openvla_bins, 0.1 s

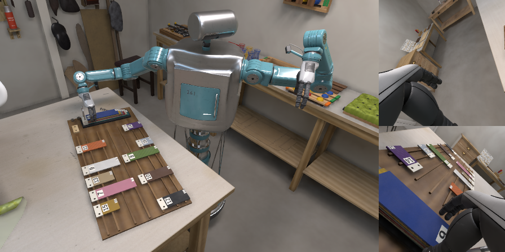R -563 -60 1523, -6 80 59, 48 54 -69, 70, tips 15 4 124, 22 89 126, 4 89 125. L 419 -111 1015, -6 80 59, 23 -57 79, 96, tips 15 12 123, 21 -106 124, 4 -106 125. Base. Camera 937, 5 -81 -59

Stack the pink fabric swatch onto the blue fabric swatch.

131 127 121 128 128 128 185 128 128 128 128 128 128 128 128 128 128 128 128 128 128 128 255 128 128 128 128 128 128 128 128 128 128 128 128
